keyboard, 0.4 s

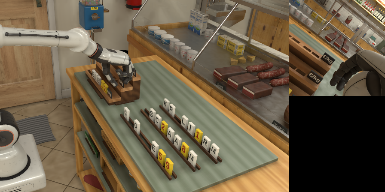R -69 625 1185, 19 98 11, 85 -22 48, 24, tips 21 44 177, 34 89 178, 9 89 178, -14 57 94, -31 55 85. Base. Camera 784, 3 51 86, 100 -6 0

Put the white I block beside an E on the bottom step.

> d78 f11 s58 e1
